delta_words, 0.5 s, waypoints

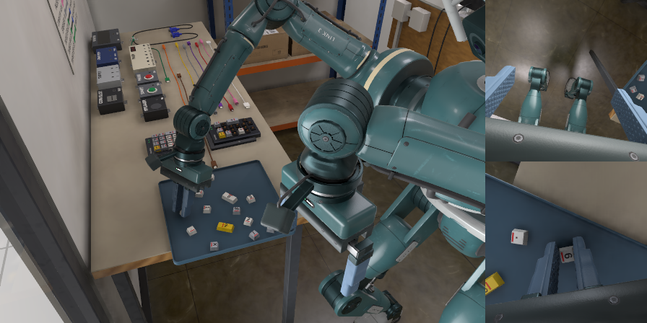R -164 641 608, -21 94 -28, -80 0 60, 17. L 82 418 313, 0 100 0, -53 0 85, 110. Base. Camera 1465, -2 64 77, 100 4 0

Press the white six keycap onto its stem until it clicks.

R right 2 up 15 away 4 tipaway 0 close 8 B500500500
